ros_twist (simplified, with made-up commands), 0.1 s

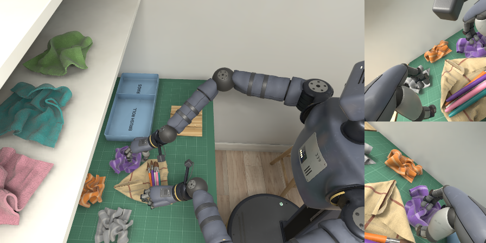R 737 -136 842, 21 1 -98, 98 5 21, 37, tips 15 22 124, 24 74 125, 6 74 125, -10 40 65, -21 39 59. L 638 49 863, 31 -6 -95, -95 -8 -30, 45, tips 14 -17 124, 24 -77 125, 7 -77 125, -10 -41 66, -22 -39 60. Base. Camera 513 447 1840, 3 -63 -78, -100 -4 0

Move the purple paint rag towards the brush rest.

right_twist: {linear: {x: 0.015, y: 0.006, z: -0.044}, angular: {x: 0.00, y: 0.00, z: 0.00}}
right_gripper: {position: 0.035}
right_thumb: {thumb_x: -0.002, thumb_y: 0.036, thumb_z: 0.001}
right_index: {index_x: 0.000, index_y: 0.000, index_z: 0.000}
right_middle: {middle_x: 0.000, middle_y: 0.000, middle_z: 0.000}
right_ring: {ring_x: 0.000, ring_y: 0.000, ring_z: 0.000}
right_little: {little_x: 0.000, little_y: 0.000, little_z: 0.000}
left_twist: {linear: {x: 0.005, y: 0.005, z: 0.005}, angular: {x: 0.00, y: 0.00, z: 0.00}}
left_gripper: {position: 0.045}
left_thumb: {thumb_x: 0.000, thumb_y: 0.000, thumb_z: 0.000}
left_index: {index_x: 0.000, index_y: 0.000, index_z: 0.000}
left_middle: {middle_x: 0.000, middle_y: 0.000, middle_z: 0.000}
left_ring: {ring_x: 0.000, ring_y: 0.000, ring_z: 0.000}
left_little: {little_x: 0.000, little_y: 0.000, little_z: 0.000}
cmd_vel: {linear: {x: 0.000, y: 0.000}, angular: {z: 0.00}}
